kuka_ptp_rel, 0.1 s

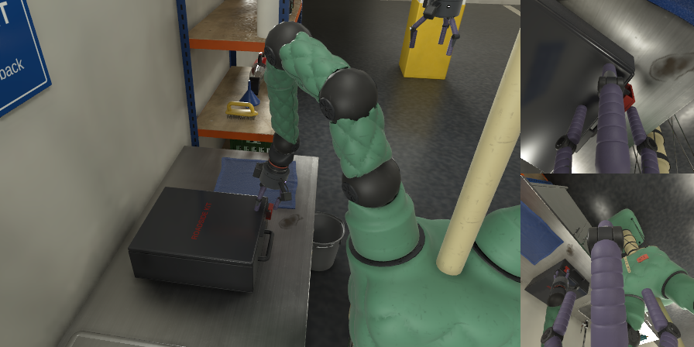R joints -33 25 6 68 -17 92 34, 494 3 598, 0 0 -100, 0 -100 0, 102. L joints 37 2 50 101 -81 27 98, 326 443 132, 0 25 -97, 87 -48 -13, 63. Torso joints 459. Camera -661 302 927, 82 13 -56, 16 -99 0

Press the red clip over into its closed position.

L: GRIP(43.9)
